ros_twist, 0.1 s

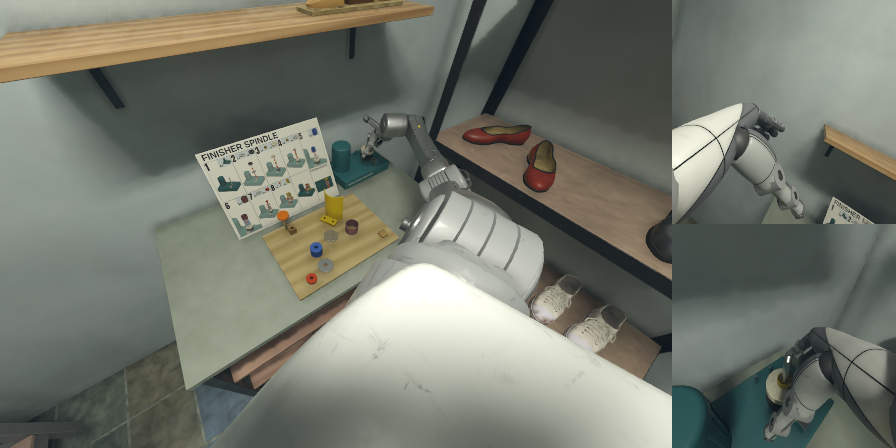R 535 -858 104, 45 11 -89, 23 -97 0, 73, tips 9 -10 133, 16 112 134, 7 47 80, -11 43 72. L 504 108 562, 48 -77 -43, -88 -42 -23, 104, tips 9 10 133, 25 -112 135, 6 -113 135, -11 -113 131. Base. Head -53 50. Camera 100 -63 673, 38 -51 -77, -80 -60 0

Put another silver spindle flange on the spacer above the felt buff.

right_twist: {linear: {x: 0.002, y: -0.002, z: 0.139}, angular: {x: 0.00, y: 0.00, z: 0.00}}
right_gripper: {position: 0.057}
right_thumb: {thumb_x: 0.006, thumb_y: 0.035, thumb_z: -0.003}
right_index: {index_x: 0.000, index_y: -0.033, index_z: -0.005}
right_middle: {middle_x: 0.000, middle_y: 0.000, middle_z: 0.000}
right_ring: {ring_x: 0.000, ring_y: 0.000, ring_z: 0.000}
left_twist: {linear: {x: 0.003, y: -0.004, z: -0.001}, angular: {x: 0.00, y: 0.00, z: 0.00}}
left_gripper: {position: 0.104}
left_thumb: {thumb_x: 0.000, thumb_y: 0.000, thumb_z: 0.000}
left_index: {index_x: 0.000, index_y: 0.000, index_z: 0.000}
left_middle: {middle_x: 0.000, middle_y: 0.000, middle_z: 0.000}
left_ring: {ring_x: 0.000, ring_y: 0.000, ring_z: 0.000}
cmd_vel: {linear: {x: 0.000, y: 0.000}, angular: {z: 0.00}}
head: {pan: 0.00, tilt: 0.00}
